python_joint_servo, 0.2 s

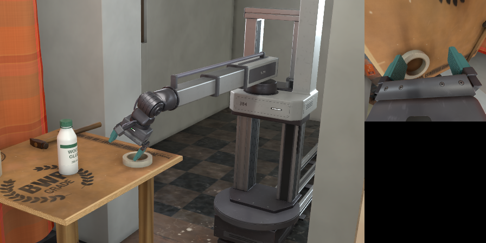R joints 4 198 237 -29 -83 -12, 901 -143 74, 9 -49 -87, 16 -85 50, 94. Torso joints 474. Camera 2099 782 624, -82 -48 -29, -51 86 2
arm.servo_j([0.063, 0.198, 0.237, -0.513, -1.450, -0.212])
arm.gripper.move(0.094)
torso.move(0.474)

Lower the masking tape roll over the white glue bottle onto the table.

arm.servo_j([0.068, 0.195, 0.234, -0.514, -1.447, -0.217])
